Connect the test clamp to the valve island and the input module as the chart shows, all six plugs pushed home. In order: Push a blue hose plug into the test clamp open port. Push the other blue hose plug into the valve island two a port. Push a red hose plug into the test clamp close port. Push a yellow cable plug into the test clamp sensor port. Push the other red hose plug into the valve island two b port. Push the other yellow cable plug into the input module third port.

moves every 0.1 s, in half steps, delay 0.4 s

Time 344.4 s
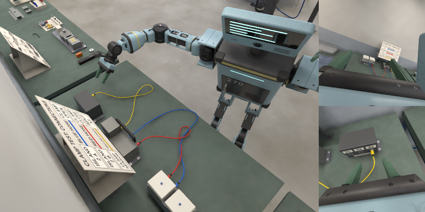C550 R400721496448571453433499574060e497684560 L640626392420506441441483579110e743670406

hold
hold
hold
hold
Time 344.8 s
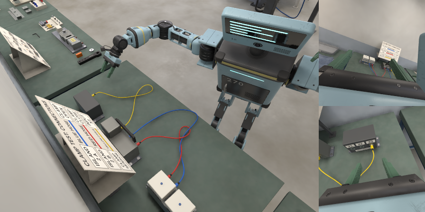C550 R405718500448571453432500574060e501684565 L641626392420506441441483579110e743670406

R500500502
hold
R500502502
hold
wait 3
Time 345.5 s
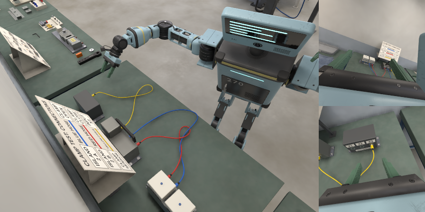C550 R405718500448571453432500574060e501684565 L641626392420506441441483579110e743670406

hold
hold
hold
hold
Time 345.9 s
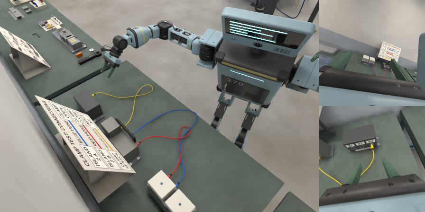C550 R405718500448571453432500574060e501684565 L640626392420506441441483579110e743670406

hold
hold
hold
hold
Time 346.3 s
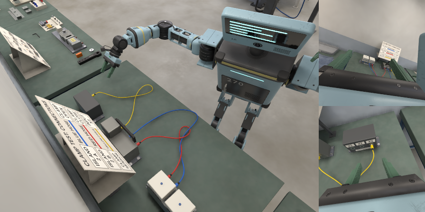C550 R405718500448571453432500574060e501684565 L640626392420506441441483579110e743670406

done
